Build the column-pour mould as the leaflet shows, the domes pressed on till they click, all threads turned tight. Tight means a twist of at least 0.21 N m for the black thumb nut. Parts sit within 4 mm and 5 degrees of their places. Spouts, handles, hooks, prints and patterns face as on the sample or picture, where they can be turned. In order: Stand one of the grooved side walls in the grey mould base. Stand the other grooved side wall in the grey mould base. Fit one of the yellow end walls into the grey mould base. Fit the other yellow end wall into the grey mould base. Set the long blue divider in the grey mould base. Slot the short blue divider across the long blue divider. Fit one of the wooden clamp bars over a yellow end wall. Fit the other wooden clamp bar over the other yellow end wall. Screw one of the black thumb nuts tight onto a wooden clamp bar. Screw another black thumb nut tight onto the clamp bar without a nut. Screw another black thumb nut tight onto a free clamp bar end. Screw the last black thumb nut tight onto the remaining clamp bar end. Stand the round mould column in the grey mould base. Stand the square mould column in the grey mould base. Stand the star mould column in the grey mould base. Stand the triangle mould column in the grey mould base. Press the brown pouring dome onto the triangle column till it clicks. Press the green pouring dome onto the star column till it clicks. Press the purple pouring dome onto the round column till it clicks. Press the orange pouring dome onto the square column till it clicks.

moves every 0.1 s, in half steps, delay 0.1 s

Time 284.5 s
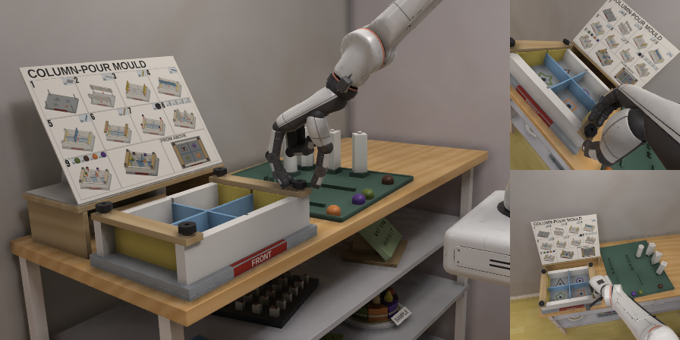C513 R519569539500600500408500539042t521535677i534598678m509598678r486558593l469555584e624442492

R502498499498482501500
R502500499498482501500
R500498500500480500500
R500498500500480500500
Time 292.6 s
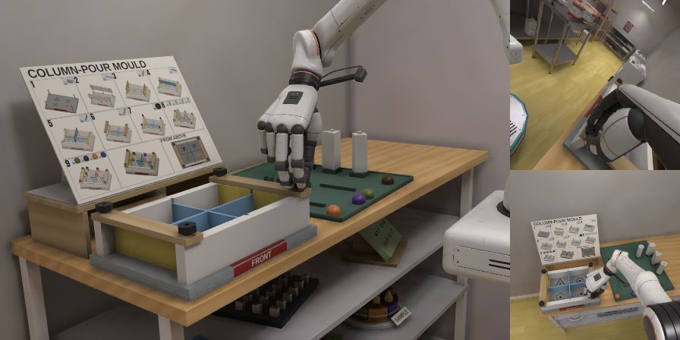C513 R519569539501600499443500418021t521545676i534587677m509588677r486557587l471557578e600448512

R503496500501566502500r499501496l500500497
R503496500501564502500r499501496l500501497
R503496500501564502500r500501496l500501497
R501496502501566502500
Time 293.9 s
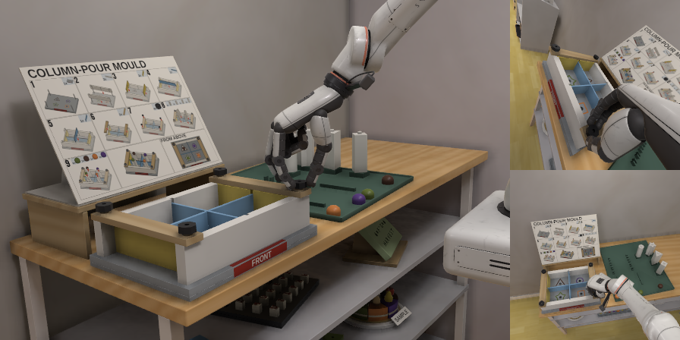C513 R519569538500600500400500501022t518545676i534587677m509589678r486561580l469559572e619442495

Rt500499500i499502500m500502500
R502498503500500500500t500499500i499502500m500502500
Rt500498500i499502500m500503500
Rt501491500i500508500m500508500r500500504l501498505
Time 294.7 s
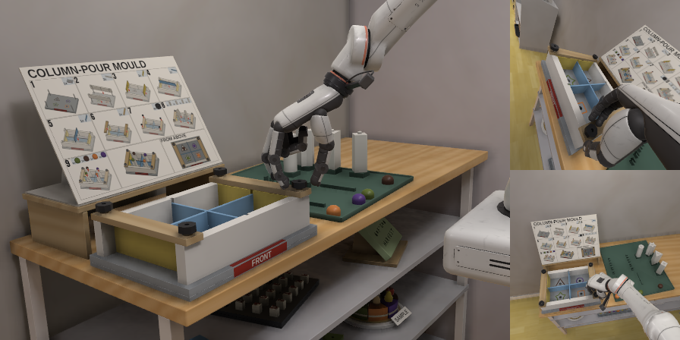C513 R519569539500600500400500501043t520535676i533599678m509598678r486556588l469556580e619442495

R502500499500458500500r499501505l500500502
R500500500500440500500r500500503l500500503
R501500502500436500500t501500501
R503500500499434498500l501500502
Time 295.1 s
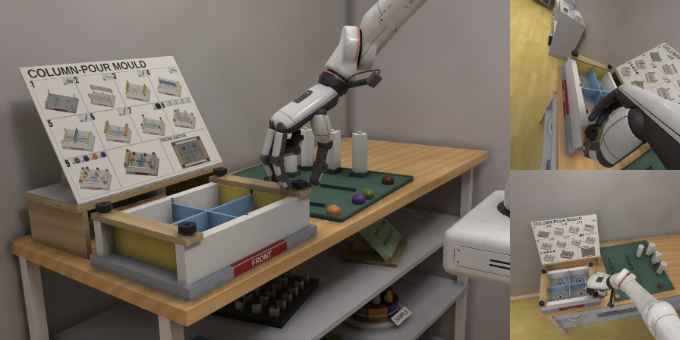C513 R518569538500600501407500464042t521535676i533598678m509598678r486557593l469556584e612444501

R503500500499432498500r500500501
R501500502499434498500
R501500502499436498500
R503500500499434498500
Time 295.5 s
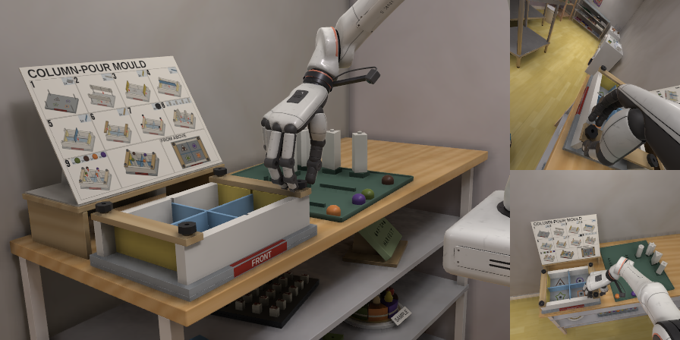C513 R518569538499600501435500424042t521535677i533598678m509598678r486557594l470556584e602447511

R503500500498434497500
R503500500498450497500
R502500499499476498500
hold
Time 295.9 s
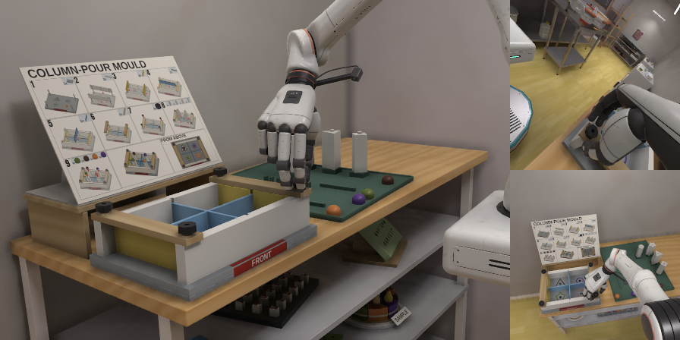C513 R518569539500600500466500406042t521535677i533598678m509598678r486557594l470556584e594451516

hold
hold
Rt500506500i500496500m500495500
hold
Rt500506500i500496500m500495500
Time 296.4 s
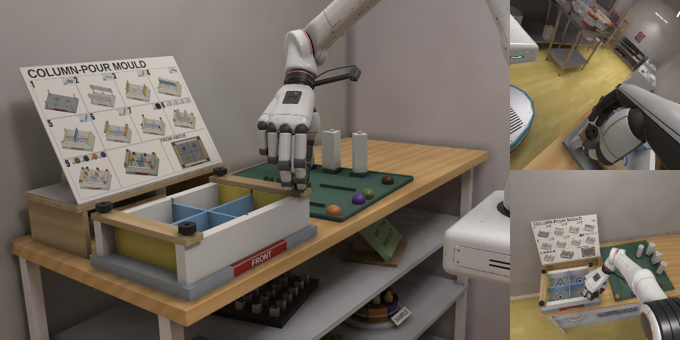C513 R518569538500600500466500406038t522537677i533596678m509596678r486557594l470556584e594451516

Rt500505500i500496500m500494500
Rt500505500i500496500m500495500
Rt500505500i500496500m500494500
Rt500500499i500496500m500499499
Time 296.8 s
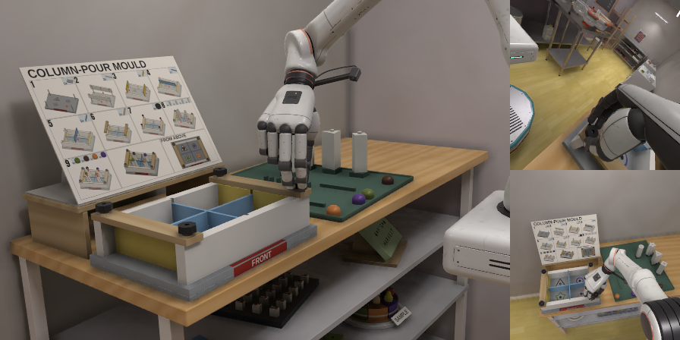C513 R518569538500600500466500406027t522543677i533591678m509590678r486557594l470556584e594451516

Ri500496500m500500499
Ri500496500
Ri500495500
Ri500495500
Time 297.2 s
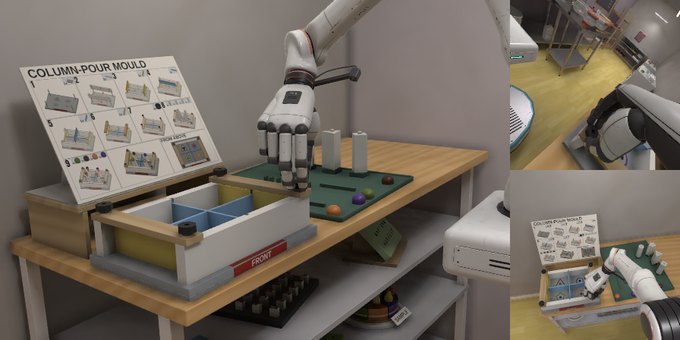C513 R518569538500600500466500406026t522542676i534587678m509590678r486557594l470556584e594451516

Rt500506499i500498499m500497499r500500499
Rt501516496i499495497m499493497r500500496l500500497
Rt502522494i498492496m499490496l501500496
R503498500500516500500t502524493i498490497m499489496r500500496l501501496
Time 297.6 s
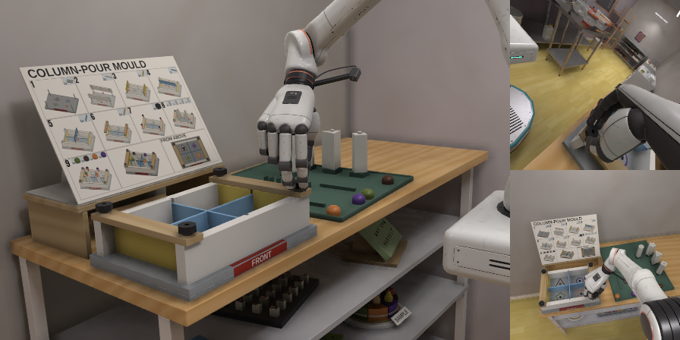C513 R519569538500600500466500406022t522544676i534585677m508589677r486557591l470556582e594451516

R502498499500542500500t502524493i498489497m500489496r500500496l501501496
R502496499500562500500r500500496
R500496500500570503500t505523492r500501496l500501497
R500496500500570503500t508523492m499488495r500501496l500501497
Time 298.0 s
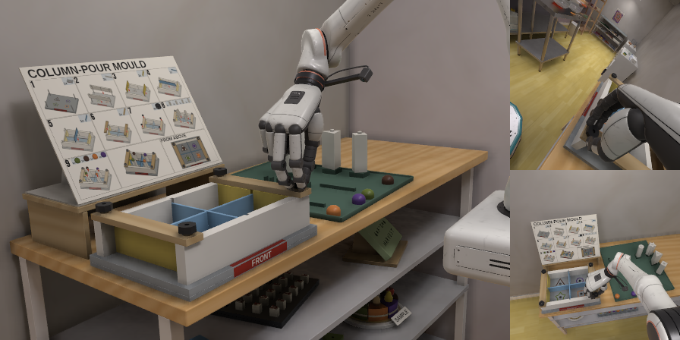C513 R519569538501600499432500427020t516546676i534583677m509589677r486557586l470557578e602447511

R498496501501570502500t511527491i497489496m499486494r500501496l500501497
R498496501501572502500t513530489i497488495m499484493r500501496l500501497
R500496503504572502500t514533488i496486495m499483493l500501497
R498496504504570502500t516533488r499501498
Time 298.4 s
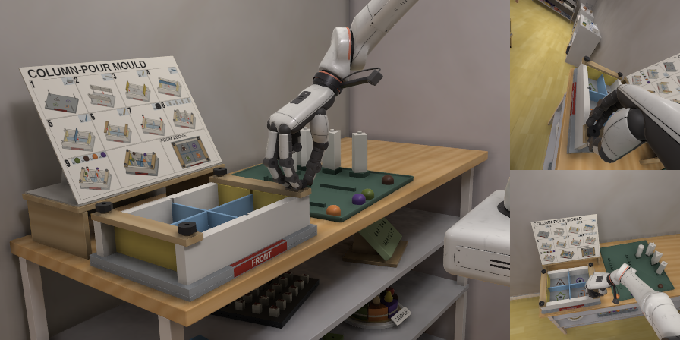C513 R519569538501600498404500470018t513546675i534582677m509589677r486558582l469559574e613443501

R499496506504568502500m499482492r499502498
R500496507504556502500t519533487
R500496507504532502500
Rt522533488m500481492r500502499
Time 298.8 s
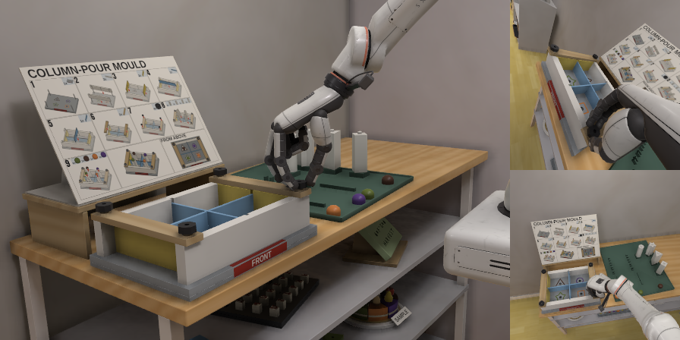C513 R519569537500600499400500507018t511547674i534582677m508590678r486560580l469559573e620442494

hold
Rt523533487i496487494
Rt515520494i497492497m499488495
Rt502504499i499499499m499498499r500499500
Rt500499500i500501500m499501500
R500496510t500498500i500502500m500501500
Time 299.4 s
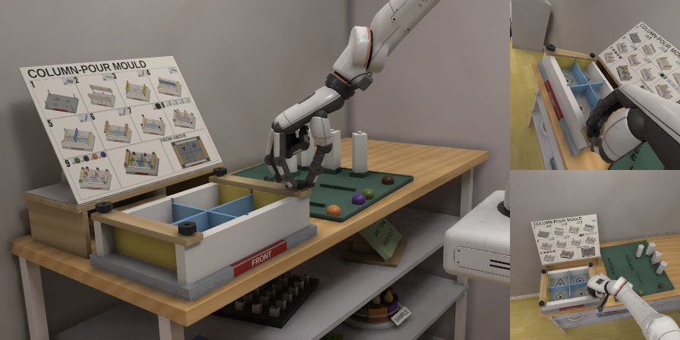C513 R519569537500600499400500508020t510546675i535583677m508592678r486560580l469559573e620442494

Rt501498500i500502500m500501500
Rt501498500i499501500m500502500
Rt504493501i499508500m500507500r500499502l500499502
Rt507491501i500513500m500508500r500498506l501496504
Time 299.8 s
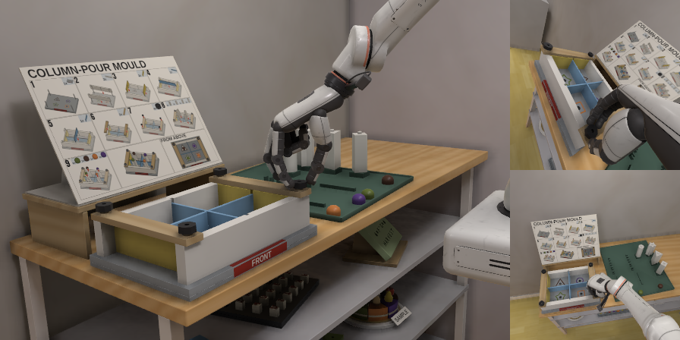C513 R518569539500600500400500509028t512542675i535588678m508594678r486560580l469559573e620442494

Rt508492502i499514500m500505500r500499505l501497507
Rt506496501i499506500m501500500r500498509l501499504
Rt504499501i499500500l501500503
Rt502500500m500499500r500499507l500500502
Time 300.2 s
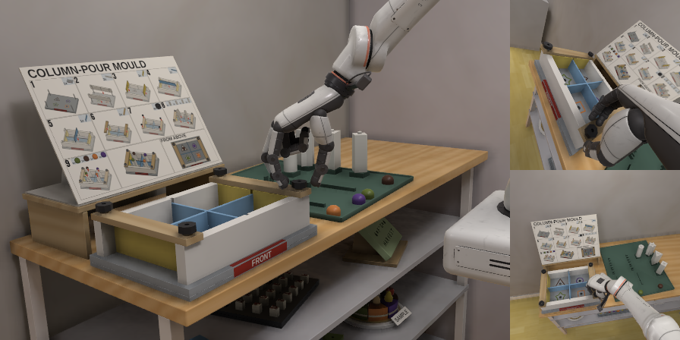C513 R518569539500600500400500509043t520535677i534600678m509598678r486557590l470556579e620442494

Rr500500503l500500502
Rr500500503l500500502
Rl501500502
R501496502t501497500i500502500m500502500l501500502
R502492503l500500503
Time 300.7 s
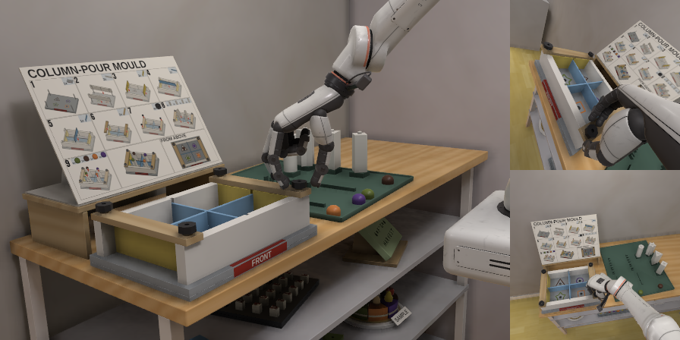C513 R518569539500600500400500509043t521534677i534599678m509599678r486557594l470556582e620442494

R503488508m500502500l500500502
R502484520499502498500
R503482535499504498500
R503482552500506500500
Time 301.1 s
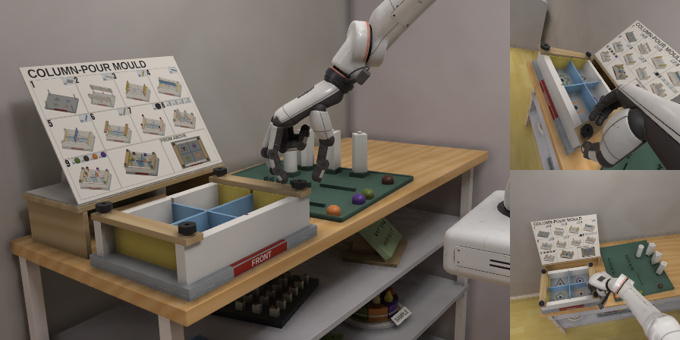C513 R519566543500600500401500510047t521532677i534600678m509600678r486557594l470556584e620442494

R503482567500508500500
R503486584500512500500
R503490594500512500500
R503494601502512499500
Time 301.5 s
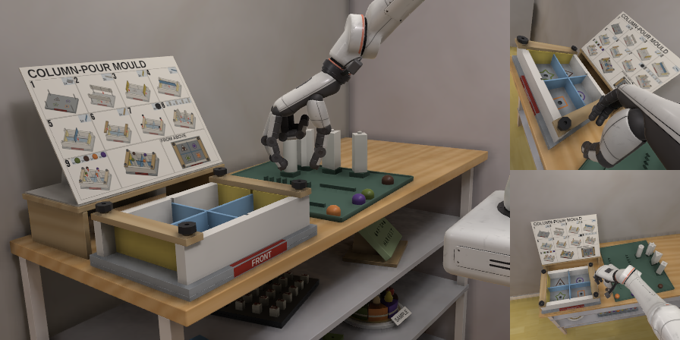C513 R519563560500600499402500518047t522532677i534600678m509600678r486557594l470556584e616443500

R504496605502514499500
R505496607503514500500
R504494605503514500500
R502494604503514500500
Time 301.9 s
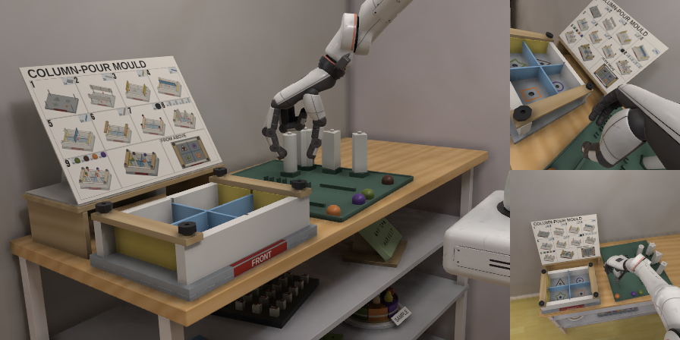C513 R519562583500600499404500527047t522532677i534600678m509600678r486557594l470556584e609445510

R502494604503512500500
R504494603503512500500
R505494604503514500500
R502496604503514500500
